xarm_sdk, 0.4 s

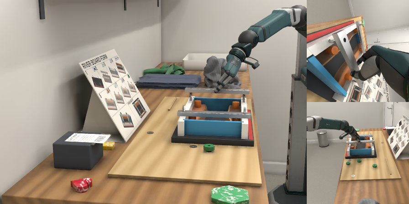R 673 -520 129, -1 -58 -82, 100 -4 2, 12, tips 14 27 124, 15 64 125, 7 45 63. Base. Camera 2313 -494 462, -96 -16 -23, -16 99 -1
arm.set_servo_cartesian([672.8, -520.4, 128.9, 178.9, 35.3, 87.1])
arm.set_gripper_position(107)
arm.move_thumb(14.4, 27.4, 124.3)
arm.move_index(15.0, 64.0, 125.4)
arm.move_middle(6.7, 45.0, 62.8)
base.move(0.0, 0.0, 0.0)

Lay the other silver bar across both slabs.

arm.set_servo_cartesian([672.5, -520.1, 124.4, 178.9, 35.3, 87.1])
arm.set_gripper_position(0)
arm.move_thumb(17.4, 51.4, 116.3)
arm.move_index(19.0, 41.7, 116.8)
arm.move_middle(6.7, 45.1, 62.7)
base.move(-0.1, 0.0, 0.0)
